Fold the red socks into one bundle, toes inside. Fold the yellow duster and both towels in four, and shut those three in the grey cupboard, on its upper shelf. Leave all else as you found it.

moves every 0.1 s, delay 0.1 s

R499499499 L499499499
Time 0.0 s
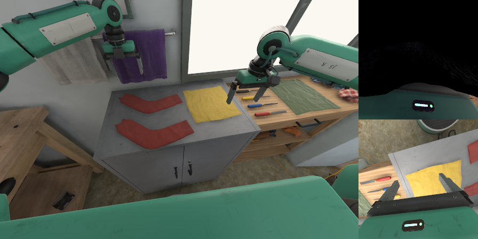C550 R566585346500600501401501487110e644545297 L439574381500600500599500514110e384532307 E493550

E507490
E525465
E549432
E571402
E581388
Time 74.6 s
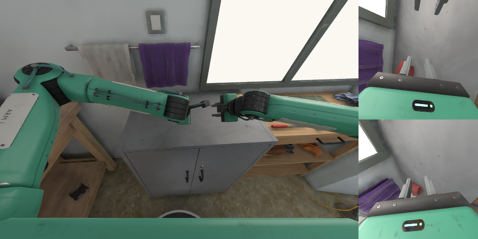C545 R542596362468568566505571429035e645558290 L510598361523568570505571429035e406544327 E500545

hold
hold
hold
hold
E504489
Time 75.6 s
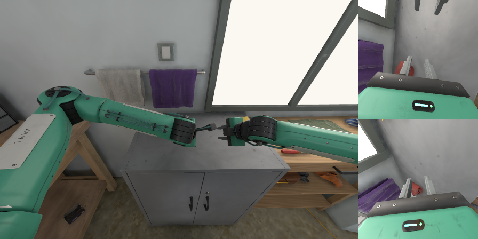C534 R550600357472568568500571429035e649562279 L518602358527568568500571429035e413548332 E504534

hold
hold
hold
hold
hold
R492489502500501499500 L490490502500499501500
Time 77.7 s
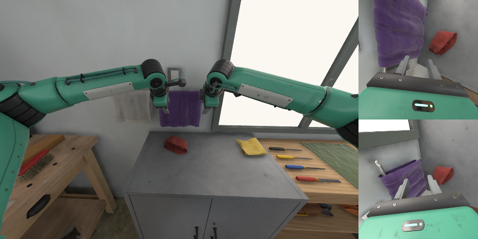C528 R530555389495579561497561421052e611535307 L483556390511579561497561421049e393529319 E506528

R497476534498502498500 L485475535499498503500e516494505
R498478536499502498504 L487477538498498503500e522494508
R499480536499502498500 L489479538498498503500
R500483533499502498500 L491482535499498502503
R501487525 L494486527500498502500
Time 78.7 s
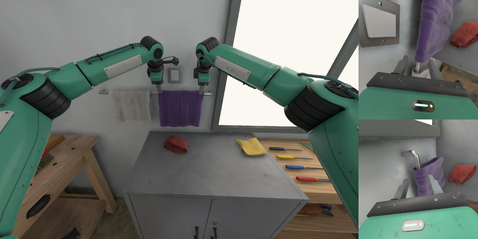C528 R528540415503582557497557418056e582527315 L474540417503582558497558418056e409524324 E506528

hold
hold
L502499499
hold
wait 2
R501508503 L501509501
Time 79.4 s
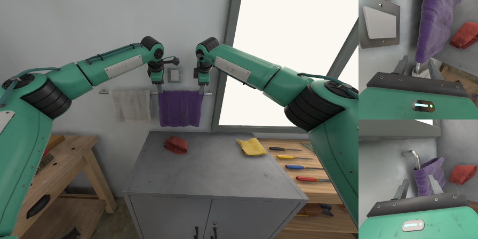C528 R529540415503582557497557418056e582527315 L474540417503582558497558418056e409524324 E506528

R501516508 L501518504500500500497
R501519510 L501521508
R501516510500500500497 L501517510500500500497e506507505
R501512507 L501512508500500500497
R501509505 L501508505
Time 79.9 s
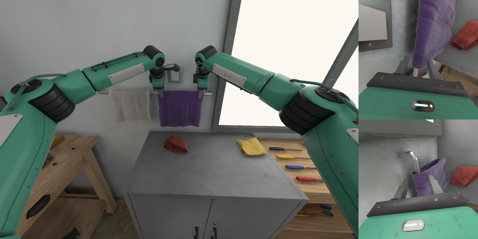C528 R529548419503582557497557418052e581531316 L474549421503582557497557418051e409528325 E506528

R501505502
L500501500
hold
R501498498500500500497 L500499498500500500497
hold
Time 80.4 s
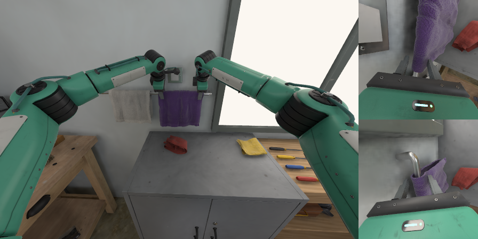C528 R529551421503582557497557418053e580532317 L474551423503582557497557418047e410529326 E506528

R500499498500500500497 L500498499500500500497
R500499498501500500497
L501499498500500500497
R501499499500500500497
L501499498500500500497
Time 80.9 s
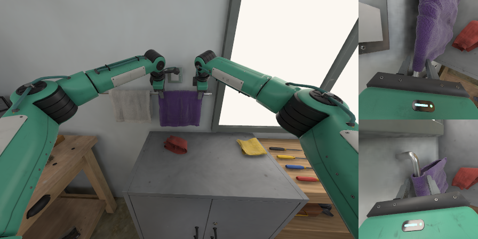C528 R529551421503582558497558418047e581532317 L474551423503582557497557418041e410529326 E506528

R500499498500500500497 L500499499
hold
R501499498500500500497
hold
hold
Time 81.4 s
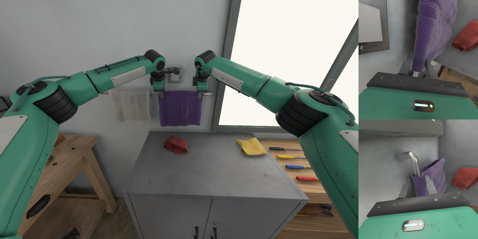C528 R529551421503582557497557418038e580532317 L474551423503582557497557418038e410529326 E506528

R501499499500500501497 L500499498500500501497
hold
R501499498500500500497 L501498499501500500497
L501498499501500500497
R500498498501500500497 L500499498500500500500
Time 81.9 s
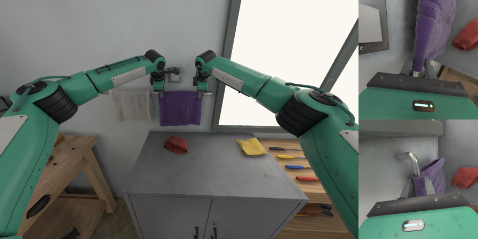C528 R529551421502582557496557418032e580533317 L474551423502582557496557418035e410529326 E506528

L500499498500500500497
R501499499500500500497
L501499499500500500497
hold
R501499500500500500497 L501499499500500500497
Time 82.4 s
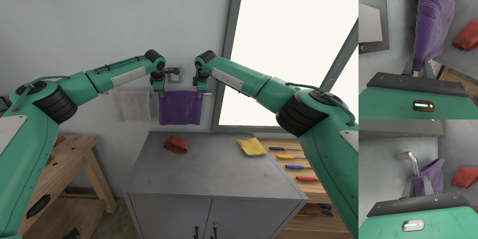C528 R529551421502582557497557418027e581533317 L474551423502582557496558418027e410529326 E506528

hold
R501498500
hold
R501498500501500500497 L500499499500500500497
hold
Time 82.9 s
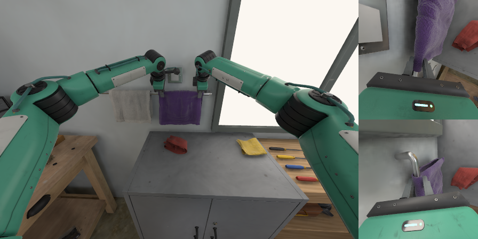C528 R529551421502582557497557418025e580533317 L474551423502582557496557418024e410529326 E506528

R501498501501500500497 L500499499500500500497
hold
R501498501501500500497 L500499499500500500497
hold
R501497501501500500497
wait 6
R501496499 L500497498
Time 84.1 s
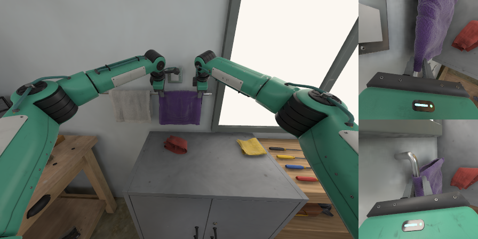C528 R529551421503583556497556417022e580533318 L474551423503582557496557418022e410529327 E506528

R501495497 L500496497
R501494496 L500494496
R501492496501500500497 L499493495
R501492495 L500493494
R500492495 L500493495
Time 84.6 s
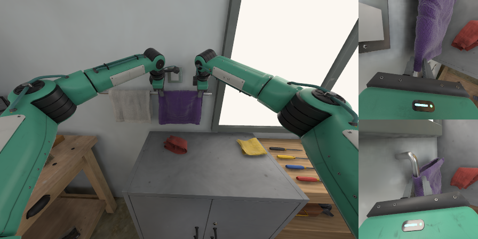C528 R529550419503582557497557418022e581532317 L474550421503582557497557418022e409529326 E506528

R500492495 L501494495501500500497
R500493496 L501495496501500500497
R501494496 L501497496500500500497
R501495497501500500497 L500497497500500500497
R501496497501500500497 L500496497500500500497
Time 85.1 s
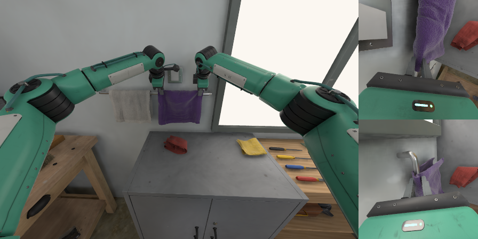C528 R529547418503582557497557418019e582531316 L474548420503582558497558418016e409528325 E506528

R501496497 L500495496
R501497497500500501497 L501496496500500500497
L501497497
R500499498500500500497 L501498498500500501497
hold
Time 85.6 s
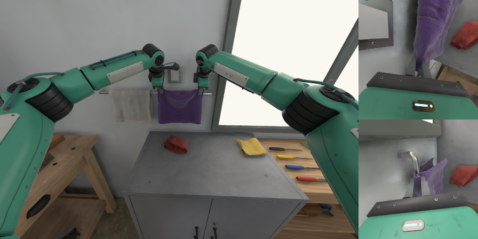C528 R529546417502582557497557418013e583530316 L474546419503582557497558418014e408527325 E506528

R500499499500500500497 L500499499500500500497
hold
R500499498500500500497
hold
hold
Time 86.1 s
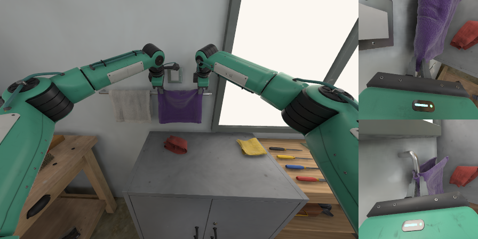C528 R529546417502582557497557418009e582530316 L474546419502582557497557418013e409527325 E506528

hold
hold
L501498498
R501500498
hold
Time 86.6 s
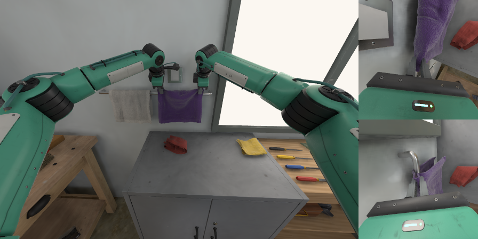C528 R529546417502582557497557418009e582530316 L474546419502582557497557418013e409527325 E506528

hold
hold
hold
hold
R501498498500500500497 L501498497500500500495
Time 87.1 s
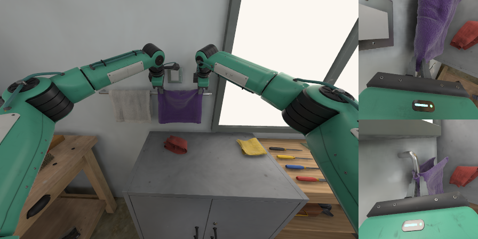C528 R529546417502582557497557418009e583530316 L474546419502582557497557418013e409527325 E506528

R501497497 L501497497
R501496497500500500497 L500496497500500500496
R500496497 L500495497
R500494497 L500493497
R500492497 L500492497
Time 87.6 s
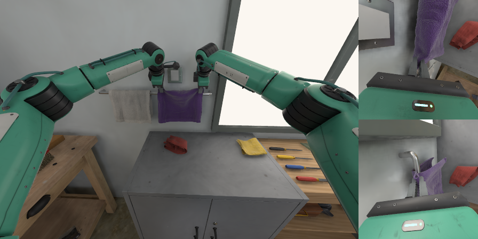C528 R529544416502582557497557418007e583529316 L474545418502582557497557418007e409526325 E506528

R500494497 L500494497500500500497
hold
R501499498
hold
hold
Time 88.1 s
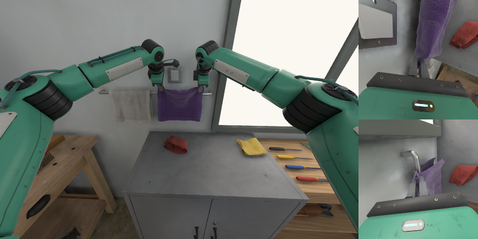C528 R529543416502582557497557418007e582528315 L474543418502582557497557418007e409526324 E506528

R501491496 L501491496
R501482493 L501482493e505491497
R500472489 L500473489
R500467487 L500467487501500500500
R500465486 L500465486
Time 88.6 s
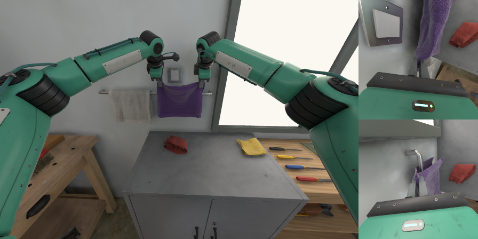C528 R528534413502582557497557418007e581525314 L474535415502582557497557418007e409522323 E506528

R500466486 L500465486
R500464485 L500464486
R500463485 L499463485e509482492
R500463484500501500500 L500463483
R500466482 L500465482
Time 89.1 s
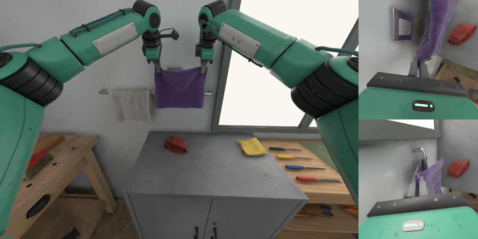C528 R528516406502582557497557418007e578516310 L473516408503582557497557418007e412514319 E506528

R500471480 L500472481
R500477478 L499477479
R499481474 L499481474
R499484470 L499483469
R500488468 L499487467e489492490
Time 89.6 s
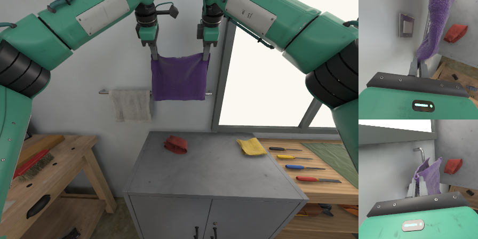C528 R528502394503582557496557418007e578508305 L473503396503582557497558418007e412507314 E506528

R499491469 L499491469e489493490
R499494474500500500497 L499495474
R500497481 L500497481
R500499490 L500499490
hold
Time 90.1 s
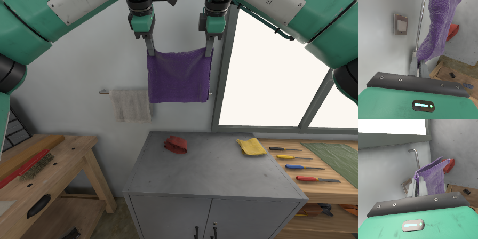C528 R527499382503582558497558419007e586505301 L473499383503582558497558418007e405504309 E506528

hold
R501499498
hold
hold
hold
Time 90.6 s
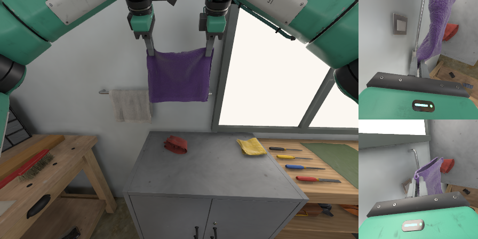C528 R527499381503582558496558418007e586505301 L472499383503582557497557418007e405504309 E506528

hold
hold
hold
hold
hold
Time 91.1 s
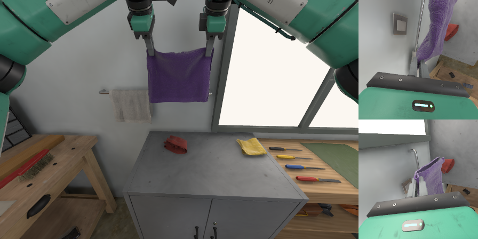C528 R527499381503582558496558418007e586505301 L472499383503582557497557418007e405504309 E506528

hold
hold
hold
hold
hold
